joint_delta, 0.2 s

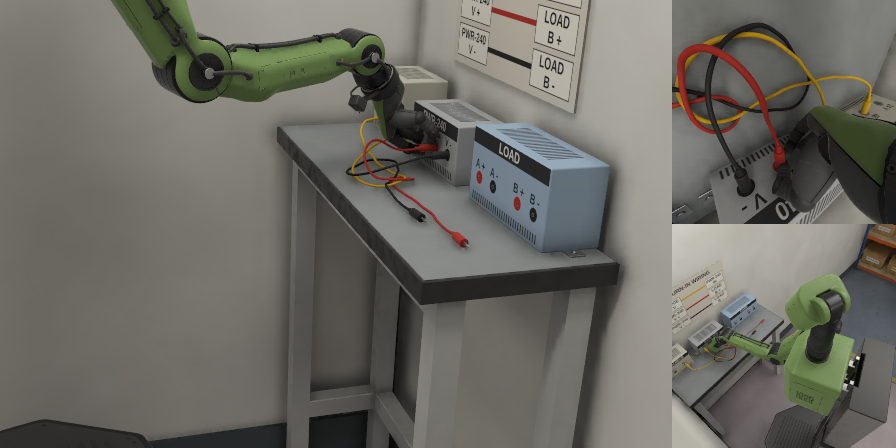R joints 26 -1 70 -53 -111, 677 -194 47, 71 -55 -45, 19 76 -63, 1, tips 18 35 106, 20 57 108, 7 45 63, -10 43 56. Torso joints 759. Base. Camera -295 -1323 460, 53 77 -36, 83 -55 4

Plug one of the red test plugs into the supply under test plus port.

R498499503499499504t500497500i499503500m500500501r500500500 B500500500
